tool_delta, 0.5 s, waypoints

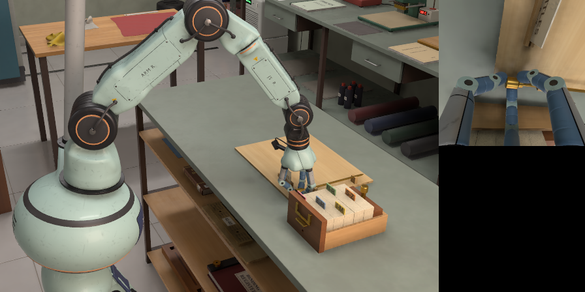R 228 868 1382, 10 99 5, 98 -10 15, 16, tips 0 -16 145, 16 8 146, -13 7 145. Base. Camera 898, 0 47 89, 100 0 0

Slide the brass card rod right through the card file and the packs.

R501502482495501500485t500508496i486492492m510495494 B500500500
